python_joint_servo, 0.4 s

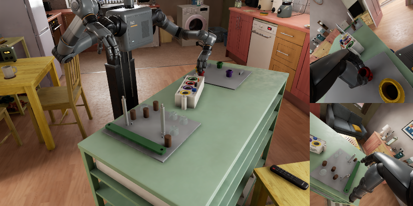R joints -21 66 60 130 85 -97 15, 374 -477 1227, 0 0 -100, 100 0 0, 96, tips 17 -13 122, 29 106 123, 6 107 125, -18 107 121. L joints 3 56 -11 119 85 -76 -50, 450 243 926, 0 -1 -100, -17 99 -1, 30, tips 17 -23 124, 25 -69 125, 6 -69 125, -13 -40 65. Torso joints 722. Base. Camera 1159 -1085 1512, -57 66 -49, 77 63 -5
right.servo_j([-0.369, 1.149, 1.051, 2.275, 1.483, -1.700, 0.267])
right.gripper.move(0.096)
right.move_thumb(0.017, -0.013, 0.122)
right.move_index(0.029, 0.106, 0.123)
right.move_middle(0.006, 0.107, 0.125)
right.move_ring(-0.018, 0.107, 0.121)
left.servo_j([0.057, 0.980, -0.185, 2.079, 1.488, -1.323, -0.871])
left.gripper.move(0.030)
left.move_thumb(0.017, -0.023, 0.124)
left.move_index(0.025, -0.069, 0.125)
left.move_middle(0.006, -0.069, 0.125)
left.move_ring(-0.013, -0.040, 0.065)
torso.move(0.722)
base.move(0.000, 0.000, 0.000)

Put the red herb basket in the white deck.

left.servo_j([0.068, 1.000, -0.150, 2.109, 1.520, -1.350, -0.837])
left.gripper.move(0.014)
left.move_thumb(0.018, -0.034, 0.122)
left.move_index(0.024, -0.062, 0.123)
left.move_middle(0.006, -0.063, 0.123)
left.move_ring(-0.013, -0.040, 0.060)
